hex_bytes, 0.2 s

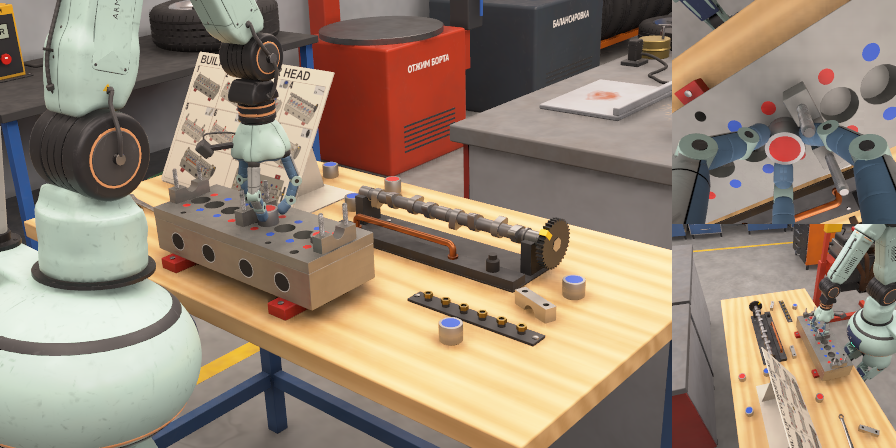R -147 528 1375, 0 100 0, 24 0 97, 30, tips 0 -22 146, 20 12 146, -21 11 147. Base. Camera 655, -2 38 92, 100 6 0

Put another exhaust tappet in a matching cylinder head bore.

800800800800800800BED8007CA80683A81D7F77CC81D7FC800800800
